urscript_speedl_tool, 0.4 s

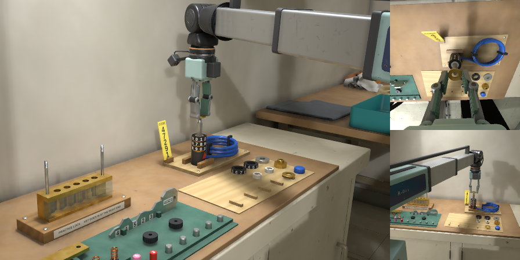R 24 262 1127, 1 100 0, 61 0 80, 31. Base. Camera 412, 1 27 96, 100 -4 0

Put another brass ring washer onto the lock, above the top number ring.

speedl(in_tool([0.001, 0.000, 0.032, 0.00, 0.00, 0.00]), a=5)
rq_move(194)
set_base([0.000, 0.000, 0.000])
